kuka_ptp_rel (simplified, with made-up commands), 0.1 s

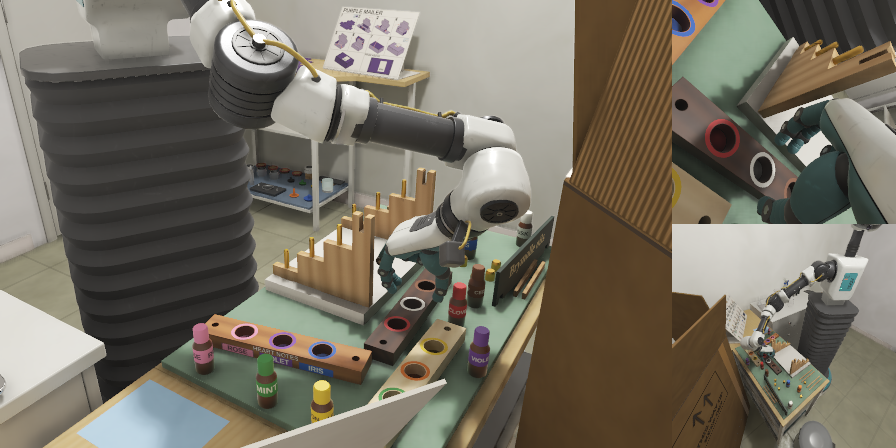R joints 0 55 65 89 -100 -151, 246 -521 64, 22 15 -96, -56 83 0, 52, tips 15 13 124, 24 80 126, 6 81 126, -10 40 66, -22 39 60. Torso joints 450. Base. Camera -182 -1104 513, 41 80 -43, 89 -45 0

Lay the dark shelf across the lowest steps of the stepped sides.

PTP_REL {A1 0.36, A2 -0.20, A3 -0.45, A4 -0.20, A5 -0.34, A6 -0.44}
